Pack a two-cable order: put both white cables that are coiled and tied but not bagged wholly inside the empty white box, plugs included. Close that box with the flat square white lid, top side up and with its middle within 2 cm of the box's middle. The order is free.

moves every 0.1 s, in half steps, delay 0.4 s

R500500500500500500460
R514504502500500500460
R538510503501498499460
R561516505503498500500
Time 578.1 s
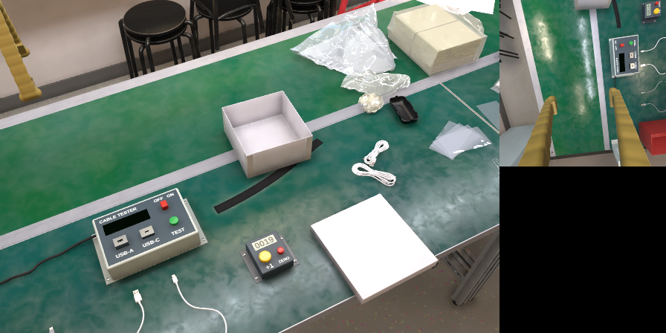C549 R372659459500600500544500410140

R575520508504498498460
R587524510504496498460
R598528510506496497460
R601528510506496497460
R601528510506496497460
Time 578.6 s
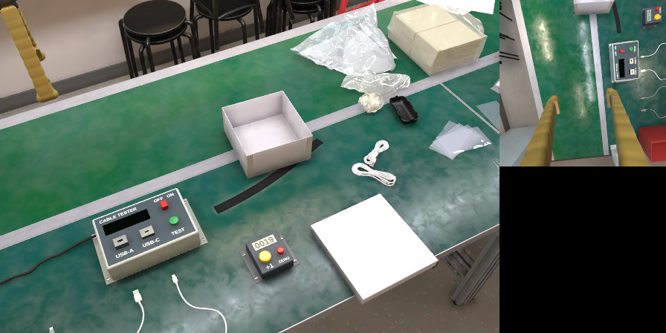C549 R382662460500600501545501411122

R602528511507498496460
R602528511507498496464
R602526511507496496500
R604528509508496494500
R602528511507496493500
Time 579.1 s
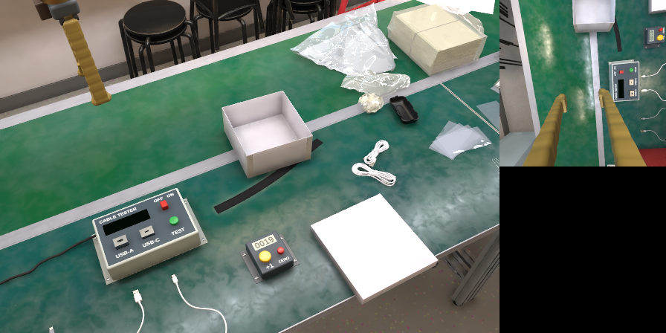C549 R408670463501600506549505413084

R602528511507496493500
R601530510507496493500
R601528510507496493500
R602528511507496493500
R602528511507494493500
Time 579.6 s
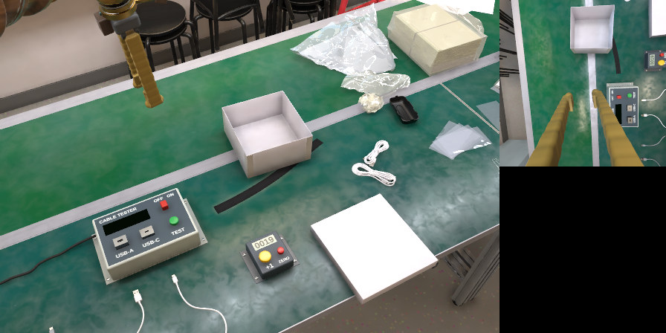C549 R437678466504599512552508415052

R602528511507494493500
R602528511507496493500
R601528510507496493500
R601530510508496491500
R602530511507494490500
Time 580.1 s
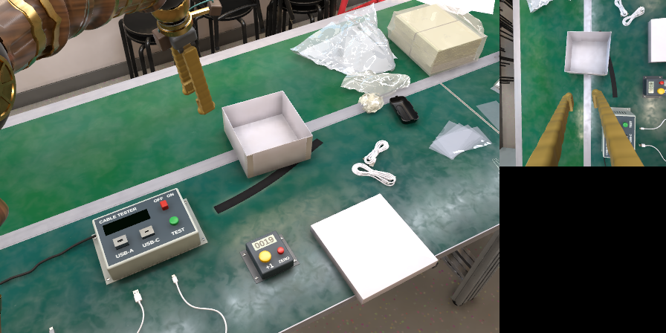C549 R465686469507598518556511418052

R601528512507494490500
R601526512507496490500
R602528511507496490500
R601528510507494490500
R602528511508494488500
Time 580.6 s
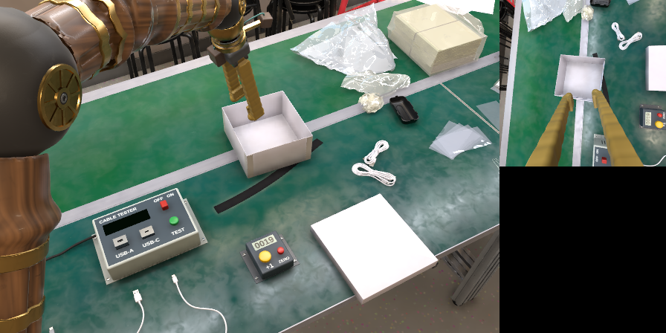C549 R493694472512596524561512422052

R602528511508494488500
R602528511508494488500
R602528511507494487500
R602530511505494489500
R602526511507494487500
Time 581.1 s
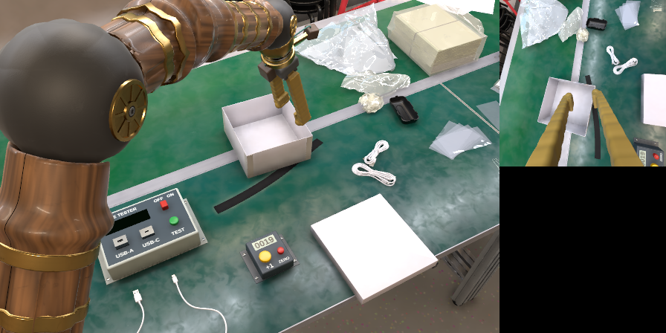C549 R521702475518594531566512426052

R602528511507494487500
R599528511507494487500
R602530511507494487500
R598536512505494486500
R591552511504494487500
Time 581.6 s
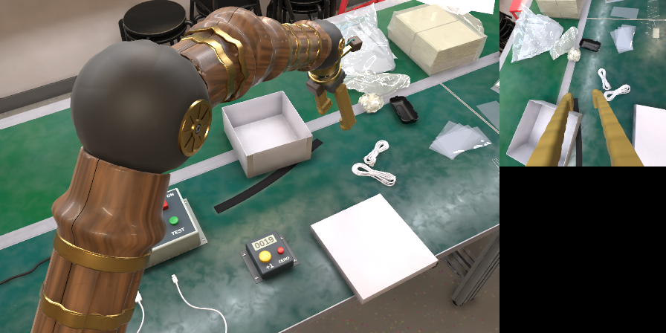C549 R550710479524590537572509431052

R570566513502494489500
R549580513500494492500
R526574511500496494500
R513556507500498497500
R504532504500498497500
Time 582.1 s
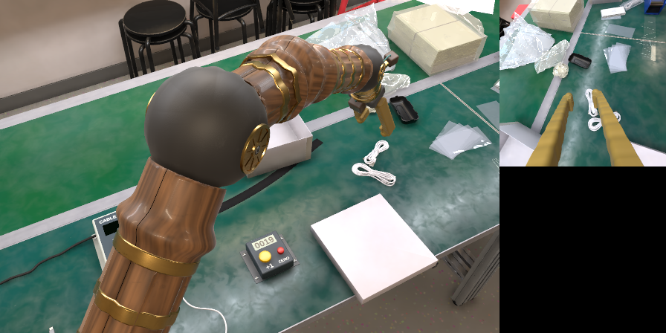C549 R576722482531586542577503436052

R499512501
hold
hold
hold
R501502499
